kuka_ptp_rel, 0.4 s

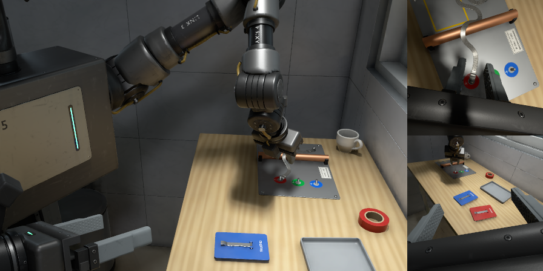R joints 60 43 -33 134 -53 5 -107, 436 -63 1033, 15 96 -23, 93 -6 36, 110. L joints -44 145 18 130 -72 -3 74, 391 508 864, -1 57 -82, 100 1 -1, 30. Torso joints 584. Camera 772 -290 1376, -56 69 -46, 77 63 0

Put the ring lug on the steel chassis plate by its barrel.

R: PTP_REL {A1 0.03, A2 -0.04, A3 -0.03, A4 -0.05, A5 -0.03, A6 -0.01, A7 -0.01}
L: PTP_REL {A1 -1.41, A2 0.16, A3 0.08, A4 -0.44, A5 0.44, A6 -1.03, A7 0.14}
